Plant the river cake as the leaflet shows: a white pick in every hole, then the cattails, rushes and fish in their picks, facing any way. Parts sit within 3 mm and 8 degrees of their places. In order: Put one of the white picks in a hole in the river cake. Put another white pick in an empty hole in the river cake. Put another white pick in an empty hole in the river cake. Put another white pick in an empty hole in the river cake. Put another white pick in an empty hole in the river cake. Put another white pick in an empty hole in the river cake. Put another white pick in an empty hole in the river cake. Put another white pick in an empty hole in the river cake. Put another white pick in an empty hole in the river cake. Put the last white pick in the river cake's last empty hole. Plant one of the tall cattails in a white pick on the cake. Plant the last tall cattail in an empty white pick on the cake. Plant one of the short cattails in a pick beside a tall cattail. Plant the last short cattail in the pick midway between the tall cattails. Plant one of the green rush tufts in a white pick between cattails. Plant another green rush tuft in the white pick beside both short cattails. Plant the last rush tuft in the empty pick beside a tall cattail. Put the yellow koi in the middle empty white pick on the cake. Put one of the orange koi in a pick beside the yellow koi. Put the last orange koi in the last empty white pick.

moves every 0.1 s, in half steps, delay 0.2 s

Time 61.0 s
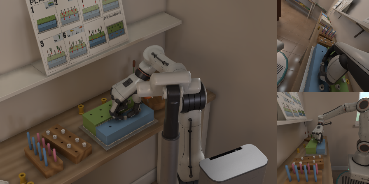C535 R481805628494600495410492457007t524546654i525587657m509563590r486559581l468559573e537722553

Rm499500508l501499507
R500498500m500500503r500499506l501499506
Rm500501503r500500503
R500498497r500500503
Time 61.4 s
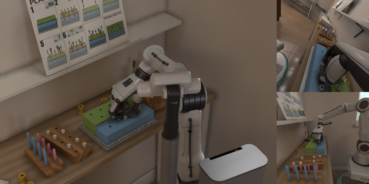C535 R481805628494600495410492457009t524545655i525589657m509561603r486557590l470555581e537722553

R500494497
R500486497m500500501l501500501
R497478497
R483476483
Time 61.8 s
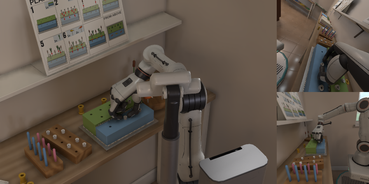C535 R480804628494600495410492457009t524545655i525589657m509562605r486557593l470556584e537722553

R465478469
R447480454
R434484446
R430490444503500500500
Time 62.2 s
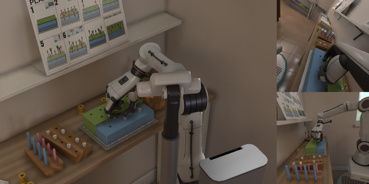C535 R475799624494600495410492457009t524545655i525589657m509562605r486557594l470556585e537722550

R428496441503500500500
R428502441503500500500
R428508444
R429516442501500502500
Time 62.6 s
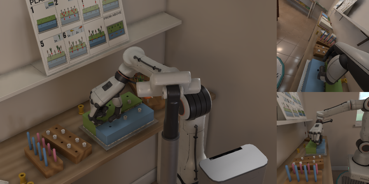C535 R460798611496600497410495456009t524545655i525589657m509562605r486557594l470556585e539721543

R434522448501500502500
R444526456501500502500
R457528466
R472524477
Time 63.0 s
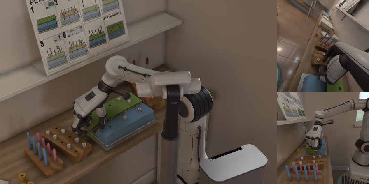C535 R445802599497600498410497456009t524545655i525589657m509562605r486557594l470556585e539721542

R484518487
R493510492
hold
hold
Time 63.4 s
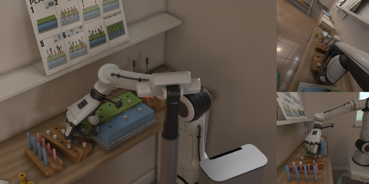C535 R439807595497600498410496456009t524545655i525589657m509562605r486557594l470556585e538721543

hold
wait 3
R501500502
hold
hold
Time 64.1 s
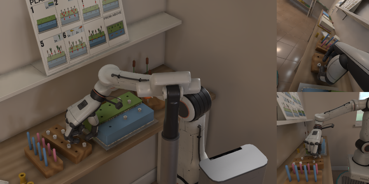C535 R438807595496600498410496456009t524545655i525589657m509562605r486557594l470556585e538721543

hold
R508508493
R512520487
R509520489
